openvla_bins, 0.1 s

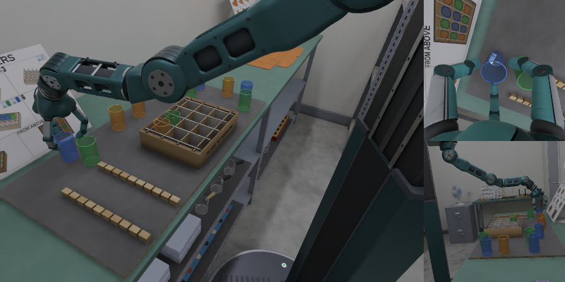R -422 -12 774, -14 75 65, 82 45 -35, 60, tips 0 -38 152, 33 19 152, -33 19 152. Base. Camera 569, 5 -79 -61

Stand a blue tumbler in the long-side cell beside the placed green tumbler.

128 129 129 128 128 128 83 128 126 130 131 130 130 125 130 130 128 128 128
